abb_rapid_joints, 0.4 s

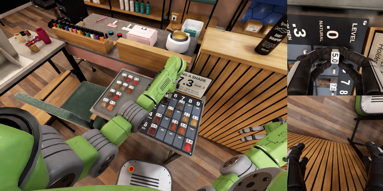R joints 48 -17 81 50 117 151 -21, 357 -504 75, 0 0 -100, 0 100 0, 126, tips 18 -74 147, 18 74 147, -18 74 147, -18 -74 147. L joints -28 23 42 38 133 130 -32, 557 -57 31, 0 0 -100, 97 -22 0, 13, tips 19 15 146, 18 -15 147, -18 -16 146, -18 15 146. Torso joints 653. Base. Head 10 56. Camera 103 11 687, 54 10 -83, 18 -98 0
T_ROB_R: MoveAbsJ [48.1,-16.9,80.8,50.2,117.1,151.4,-21.0], vmax, fine, tool0;
T_ROB_R: g_MoveTo 126.1;
T_ROB_R: Set_thumb [18.5,-73.8,146.7];
T_ROB_R: Set_index [18.4,73.6,146.7];
T_ROB_R: Set_middle [-18.4,73.6,146.7];
T_ROB_R: Set_ring [-18.4,-73.6,146.7];
T_ROB_L: MoveAbsJ [-28.0,23.1,42.5,38.0,133.1,130.1,-32.0], vmax, fine, tool0;
T_ROB_L: g_MoveTo 13.2;
T_ROB_L: Set_thumb [18.8,14.6,146.3];
T_ROB_L: Set_index [18.4,-14.6,146.6];
T_ROB_L: Set_middle [-18.4,-15.5,146.1];
T_ROB_L: Set_ring [-18.4,14.6,146.2];
Set_torso [652.6];
Set_base [0.0,0.0,0.0];
Set_head [10.4,56.3];

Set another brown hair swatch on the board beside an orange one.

T_ROB_L: MoveAbsJ [-28.0,23.1,42.1,38.1,133.5,129.6,-31.7], vmax, fine, tool0;
T_ROB_L: g_MoveTo 16.6;
T_ROB_L: Set_thumb [18.7,16.9,146.5];
T_ROB_L: Set_index [18.4,-16.7,146.7];
T_ROB_L: Set_middle [-18.4,-17.6,146.2];
T_ROB_L: Set_ring [-18.4,16.8,146.4];
Set_base [0.0,-0.1,0.0];
